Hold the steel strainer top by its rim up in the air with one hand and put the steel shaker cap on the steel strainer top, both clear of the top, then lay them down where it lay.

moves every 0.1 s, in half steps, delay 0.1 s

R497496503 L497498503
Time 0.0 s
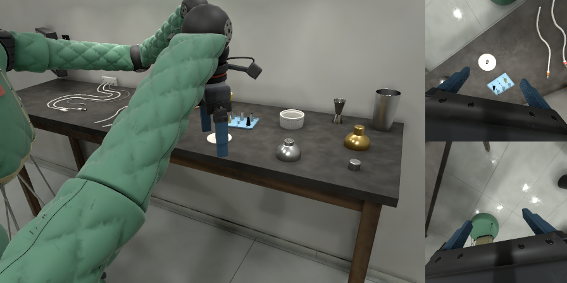C527 R497573397500600500527500404110e442569296 L485572511500600500473500596110e411568599

R504500504 L504502499499498501500e504492499
R514504509502500496496e511498509 L513508493496494504500e507480496
R532512520503500492500e515484510 L529516487490486510500e514470495
R554520532503500489496e522476515 L545526478484480515500e523462490
R572528539505500485500e530468521 L556532475482476516500e526462481
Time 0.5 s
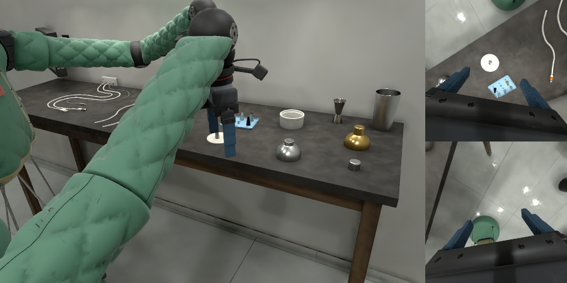C527 R502576400503600501527500404102e444567296 L490575509494600495466503594110e412563600

R583532545505500482497e533480529 L562534473480474516500e531466477
R586532548505500479500e535506541 L560532471480472516500e532488467
R587532550505500479496 L562532473480472516500e536516456
R587534547506500480500 L560534471480474516500
R589534548506500480497 L562534470480474516500
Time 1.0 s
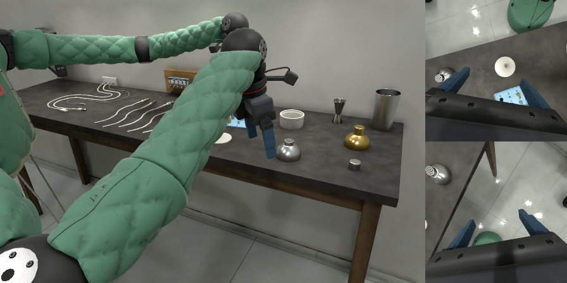C527 R526585412519598505527500404095e451564304 L507585501482595474442511581110e419558593

R589532548505500479500 L562534470481474518500
R587532550505500479496 L562532470481474518500
R586532548506500480500 L560532471480474516500
R586532548508500479496 L563532471480474516500
R586532548505500479500 L563532471480474516500
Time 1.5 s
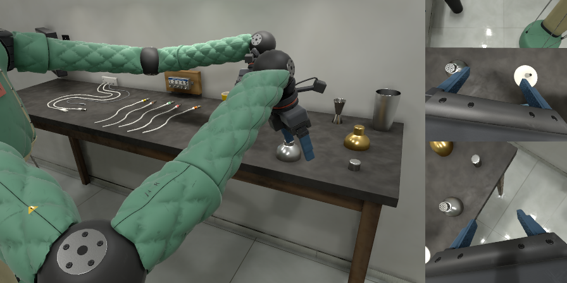C527 R551596425536593510527500404084e459571317 L525595492475584452422512562110e428567579

R586532548505500479497 L562532470481474518500
R587532550505500479500 L563532471481472518500e537520422
R589532548505500479497 L565532470481472518500e537514416
R583528545506500480500 L565530473481474515500
R575526542505500482500 L563530471481474515500
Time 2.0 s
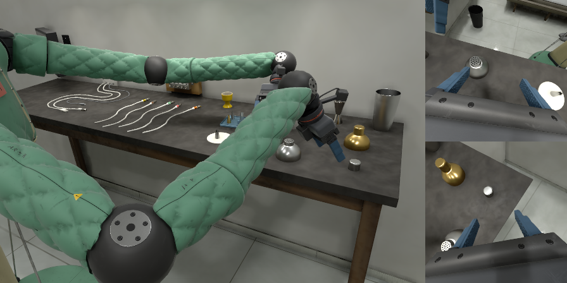C527 R575606438551585514527500404078e466576332 L544604484475569432408506539110e435573563

R554518532503500486500e515526557 L550524478485478514500
R532508520503500489500 L529514487491486508500
R515500510 L512504492494492503500
R505496506 L504498496
R501496504 L501496499500498500500
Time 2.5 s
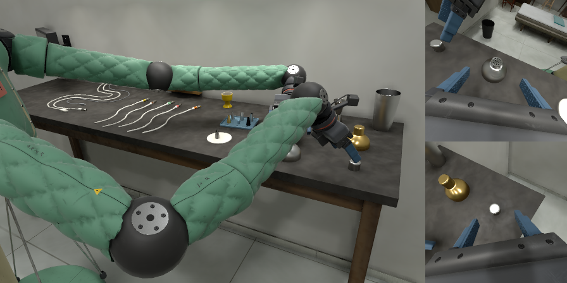C527 R587610443559579517527500404078e469580341 L554610480480559422403500525110e440576549

hold
L499498501
hold
L496496501
hold
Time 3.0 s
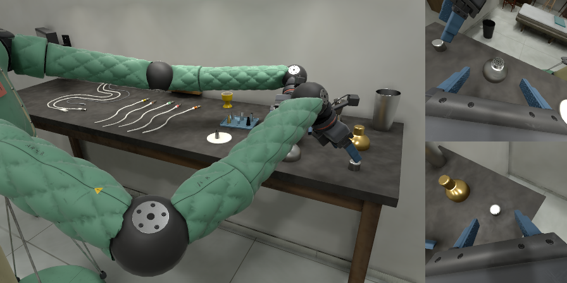C527 R587610444559579517527500404078e469580341 L555610480480559422403500525110e440575548

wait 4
R496494501
R494492503
hold
hold
R499496501
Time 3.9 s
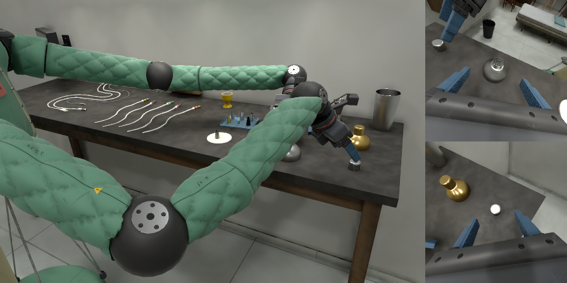C527 R587610444559579517527500404078e469580341 L555610480480559422403500525110e440575548

R499496501500500500495
R500500503 L494500497
R504506504500500500483 L493506490500500500493
R512516508 L491518478
R519526509500500497492 L488528470497500500494
R522530509 L486532467
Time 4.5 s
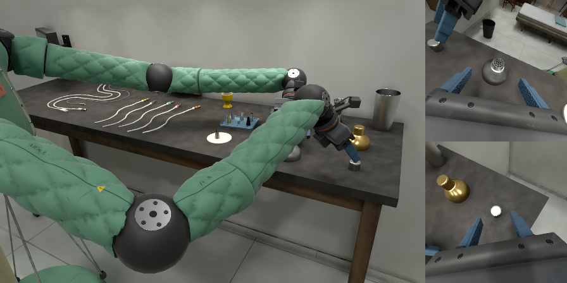C527 R589613445559579517527500404053e470581343 L554613476480559422403500525098e440577547

R522528509 L487528468
R518524511 L488524470
R515522508500500500500 L490522474
R513516505 L491514481
R507510504 L493508487
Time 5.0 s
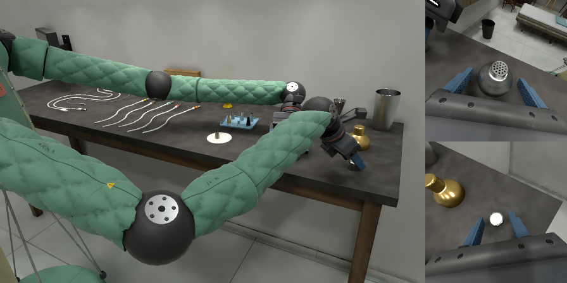C527 R595621447559579517527500404053e471583349 L552622468480558421403500525098e439583544

R503502503 L495502494
R499498501
hold
R497496500500500500460 L497496500500500500460
R499496501500500500460 L497496500500500500460
R499496501500500500460 L496496501500500500460
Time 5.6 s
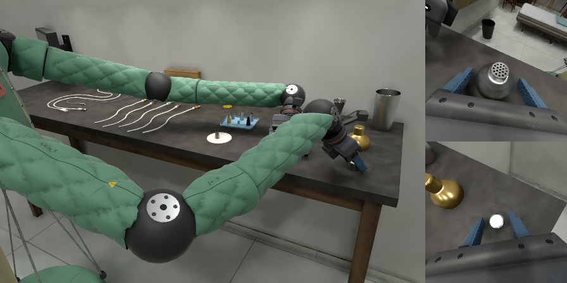C527 R596622447559579517527500404053e471584350 L551623467480558421403500525098e439584543

R496496501500500500460
R496496501500500500490 L496496501500500500460
R497496500500500500490 L497496500500500500490
R499494501499500499490 L497496500500500500490
L497496500500500500490
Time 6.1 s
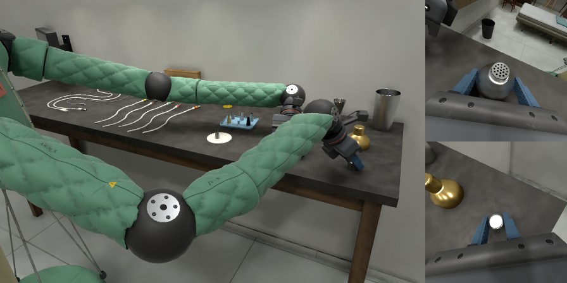C527 R596622447559579517527500404031e471584350 L551623466480558421403500525077e439584543

R497496503500500500500 L497496503
hold
R497496500
hold
hold
hold
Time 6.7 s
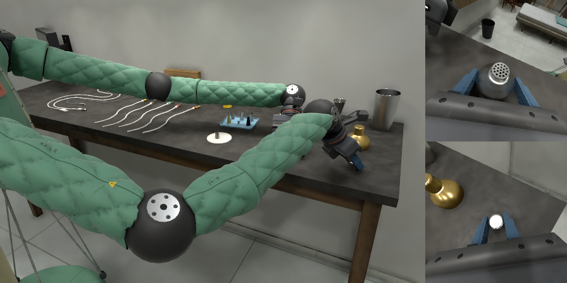C527 R596622447559579517527500404031e471584350 L551623467480558421403500525077e439584543

R497484503 L497488500
R497470503 L497476500e512480481
R497446500 L496460501e512474486
R497426500 L496448504
R497404500e515474519 L496442501
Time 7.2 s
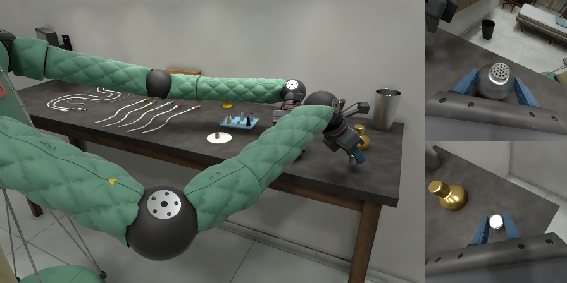C527 R596615447560579517527500404031e472581350 L551617467480558421403500525077e439582545

R494398503 L496442498
R485396511 L497440500
R471400516 L499440501
R447420528 L496454501499500499500
R428442537 L496472501
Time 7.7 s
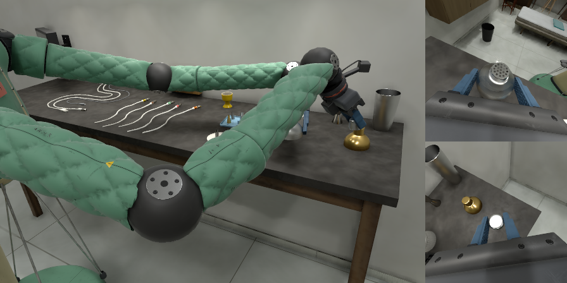C527 R593591449560578517527500404031e475571349 L551604466480558421403500525077e440576548

R415466544 L497486503
R409486546e497518508
R405500548e497524511
R406500549e498522513 L497496500
R416500542e499522517
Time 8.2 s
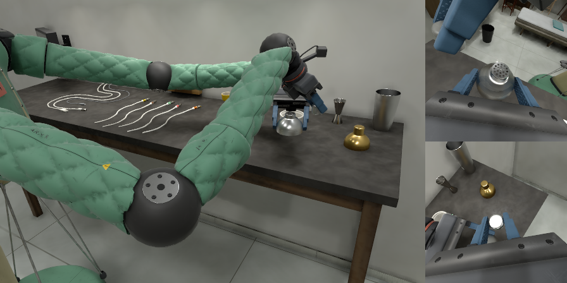C527 R568583462560578517527500404031e474572347 L551600467480558421403500525077e440575548

R428500537e501518518
R450500525
R471498516
R486498508
R491496505
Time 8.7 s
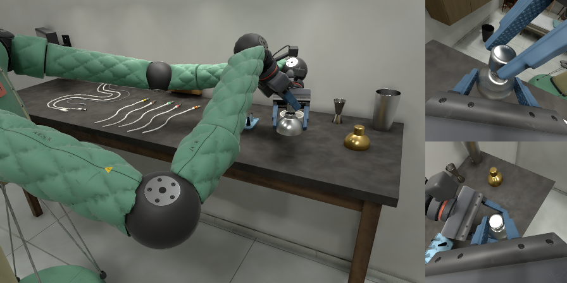C527 R555583469559579517527500404031e474574348 L551600466480558421403500525077e441575548

R494496503
hold
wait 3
L496494501
L494492503
hold
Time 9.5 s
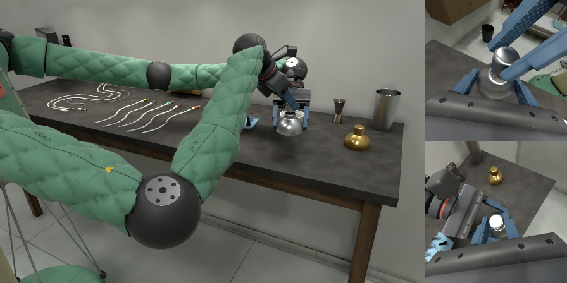C527 R554584469559579517527500404031e474574348 L551600467480558421403500525077e441575548

L496496501
hold
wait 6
R497500503
R496504504
R494508503
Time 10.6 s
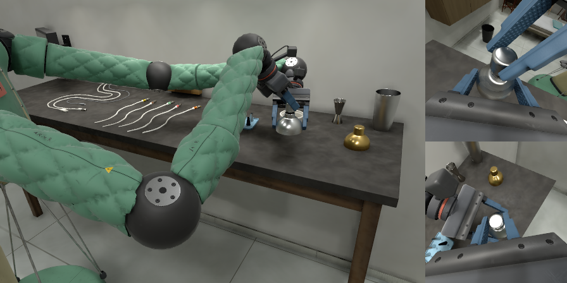C527 R554584469559579517527500404031e474574348 L551600467480558421403500525077e440575549

R496510501
R496508501
R497506503
R499504501
hold
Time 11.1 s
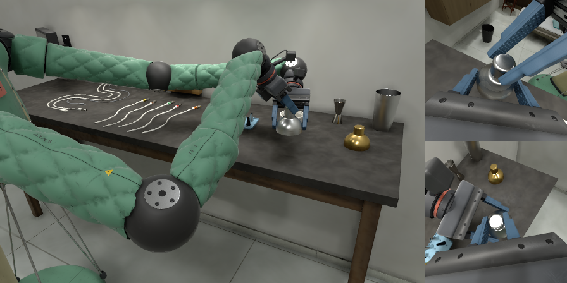C527 R554587469559579517527500404031e473576348 L551600467480558421403500525077e440576549

hold
R497506500
R497512500
R499518501
R499520501
R499522501
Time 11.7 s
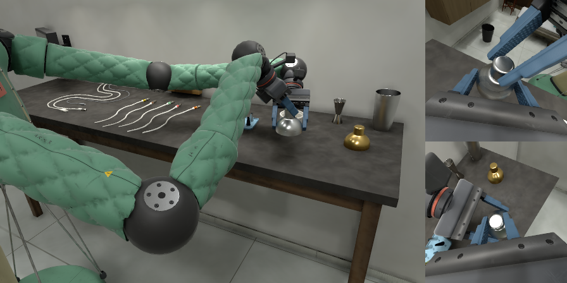C527 R554588469560578517527500404031e473576348 L551600467480559421403500524077e440576548

R499522501
R499518501
hold
R499506501
R497500503
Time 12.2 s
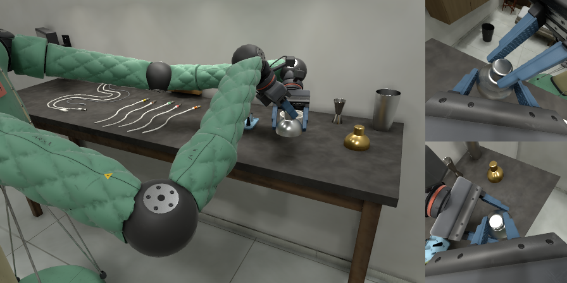C527 R554590469560578517527500404031e473577347 L551601466480559422403500524077e440576548

R497494503
R497492503
R499492501
R499494501
hold
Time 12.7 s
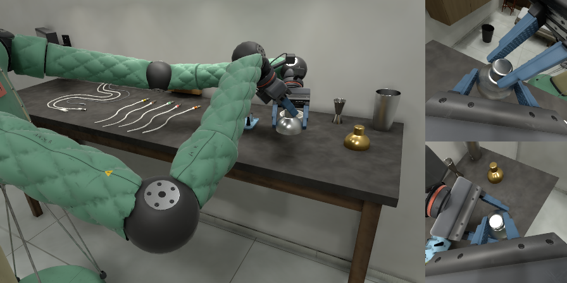C527 R554588469560578517527500404031e473576348 L551599467480558421403500525077e440575548

hold
R497496500500500500510
R497498500500500500517
hold
hold
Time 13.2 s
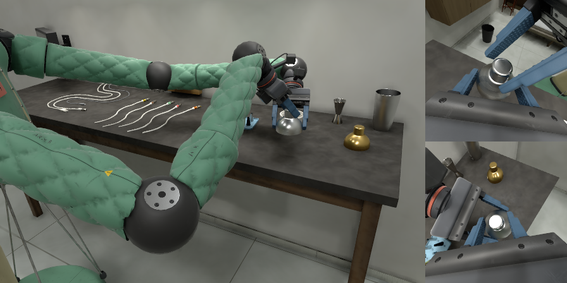C527 R554589469559579517527500404048e473576348 L551600467480558421403500525077e440575549

R493492501 L497504500
R489484500 L497518500
R480472496 L497538500
R469462493500500500509 L497554503e511510465
R455454490e499496493 L497564503501500501500
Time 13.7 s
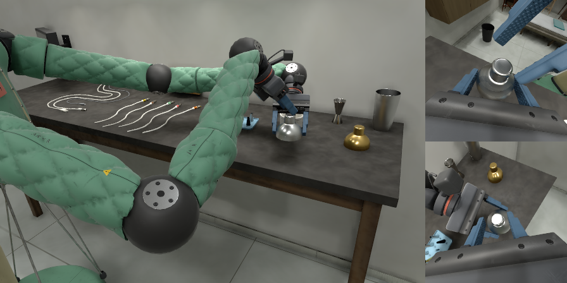C527 R551585468559579517527500404048e473575347 L551606466480558421403500525077e440578547

R441452487500500500526e496498487 L499562501
R433460483e494500481 L497550500
R428470482500500500511 L497534500
R435478484 L497522503
R451482488500500500503 L496514501
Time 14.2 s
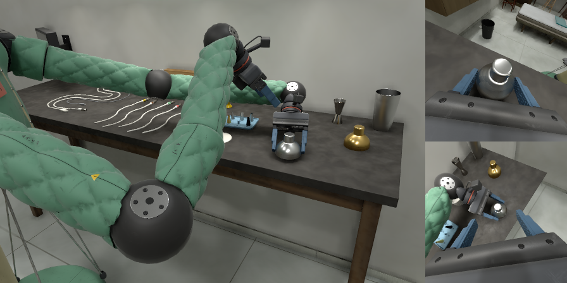C527 R534575464560578517527500404085e472573340 L551621466479558421403499525077e439582544

R466486493
R479492498
R489494500
R494496500
hold
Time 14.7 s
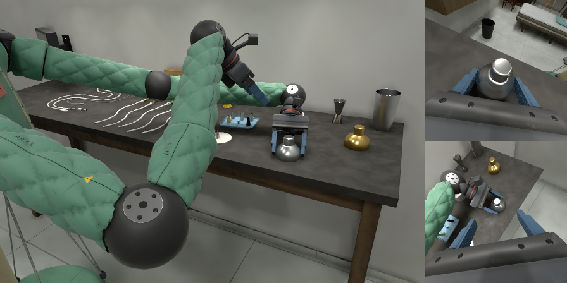C527 R528573462560578517527500404088e470572337 L551623467480559422403499525077e439583543

hold
L497496503500500500523
hold
hold
hold
hold
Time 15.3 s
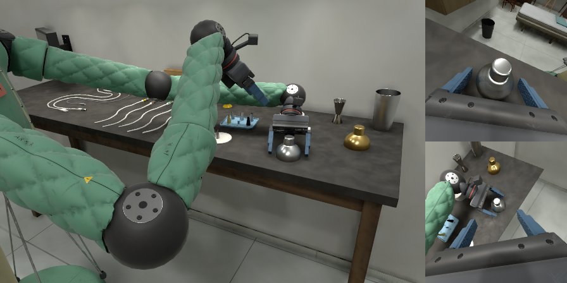C527 R528573462560578517527500404088e470572337 L551623467479559422403499525100e439583543

L498490507
L501480516500500500507
L505466531
L507452546499500499503
L508434555
L509422554500500500500
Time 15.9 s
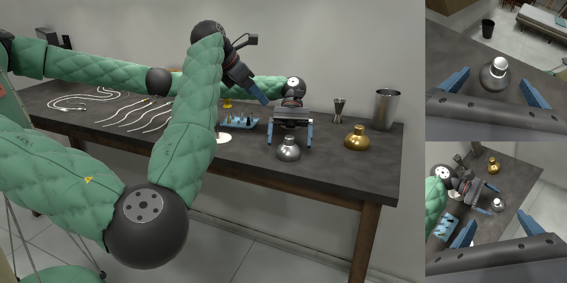C527 R528573462560578517527500404088e470572337 L553616473480558421403500525110e440580546

L508422547
L506434538
L503454524e518462478
L499470514e515470478
L497484508
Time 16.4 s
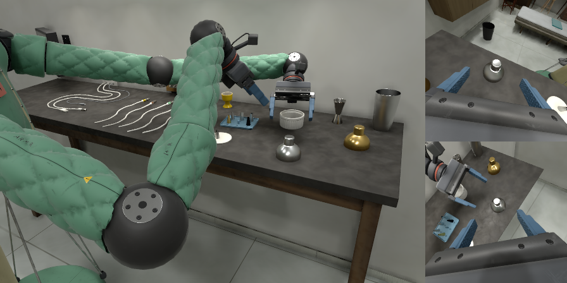C527 R528573462560578517527500404088e470572337 L556599484480558421403499525110e441570550

L496494504
hold
hold
hold
hold
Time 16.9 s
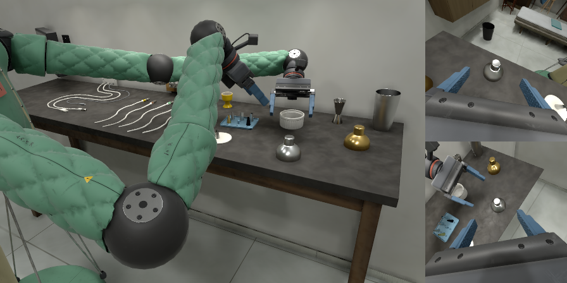C527 R528573462560578517527500404088e470572337 L556597485480558421403499525110e441569551

hold
hold
hold
hold
hold
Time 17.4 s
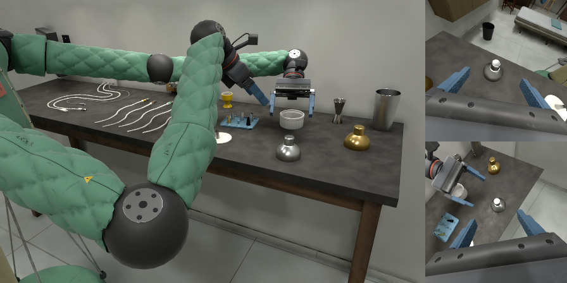C527 R528573462560578517527500404088e470572337 L556598485480558421403499525110e441569551

done
